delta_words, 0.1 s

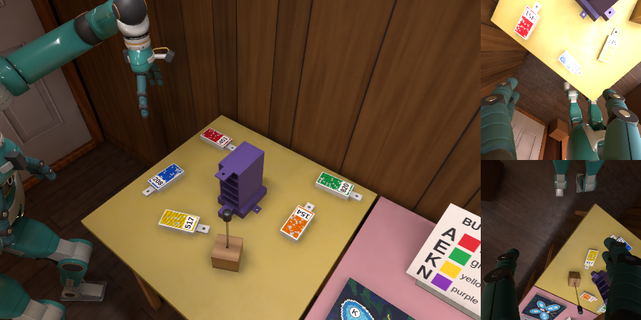R -404 504 373, 0 100 0, 3 0 100, 126, tips 0 -75 146, 12 74 147, -12 74 147. L -247 526 753, 0 100 0, -2 0 -100, 126, tips 0 75 145, 12 -74 147, -12 -74 147. Base. Camera 832, 0 72 69, 100 0 0

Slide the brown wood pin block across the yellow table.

R near 1 tipaway 0 L up 1 near 1 tipaway 0 B514469503
